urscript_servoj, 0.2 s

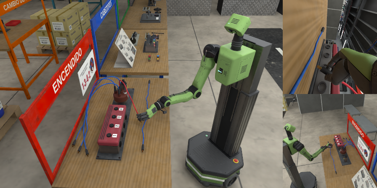R joints 17 0 84 -23 -63, 686 -196 68, 72 -54 -43, 67 71 23, 9, tips 16 33 124, 23 58 126, 3 57 125, -13 53 123. Torso joints 692. Base. Camera 1259 847 1149, -40 -70 -59, -86 51 -3
servoj([0.2881, 0.0071, 1.4745, -0.4029, -1.0961])
rq_move(230)
set_thumb([0.016, 0.033, 0.124])
set_index([0.023, 0.058, 0.126])
set_middle([0.003, 0.057, 0.125])
set_ring([-0.013, 0.053, 0.123])
set_torso([0.692])
set_base([0.000, 0.000, 0.0000])

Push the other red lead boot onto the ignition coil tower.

servoj([0.2247, 0.0806, 1.6690, -0.5401, -1.1158])
rq_move(255)
set_thumb([0.019, 0.065, 0.110])
set_index([0.020, 0.039, 0.117])
set_middle([0.005, 0.048, 0.121])
set_ring([-0.012, 0.049, 0.121])
set_base([0.000, 0.000, 0.0002])
